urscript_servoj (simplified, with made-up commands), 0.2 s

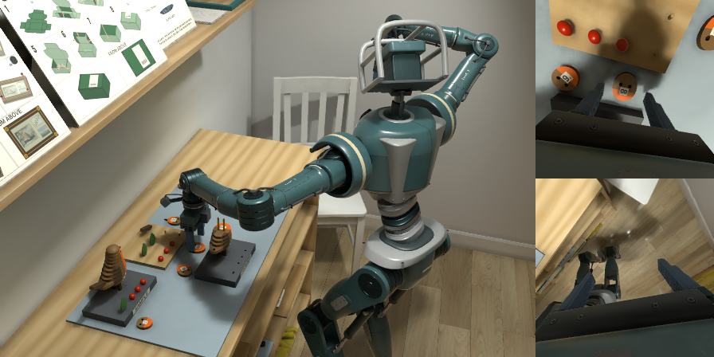R joints 4 123 30 119 -45 99 -139, 287 -302 1187, 0 0 -100, 0 -100 0, 110. L joints 73 97 -85 106 -92 78 41, 326 515 895, 0 1 -100, 53 -85 0, 69. Torso joints 384. Base. Camera -827 1312 1979, 62 -58 -53, -68 -74 2
right: servoj([0.0638, 2.1399, 0.5273, 2.0842, -0.7792, 1.7234, -2.4239])
right: rq_move(0)
left: servoj([1.2717, 1.6938, -1.4824, 1.8431, -1.5975, 1.3592, 0.7101])
left: rq_move(94)
set_torso([0.384])
set_base([0.000, 0.000, 0.0000])

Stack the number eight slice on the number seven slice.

left: servoj([1.2397, 1.6821, -1.5114, 1.8326, -1.6116, 1.2964, 0.7051])
left: rq_move(119)
set_base([0.000, 0.000, -0.0003])
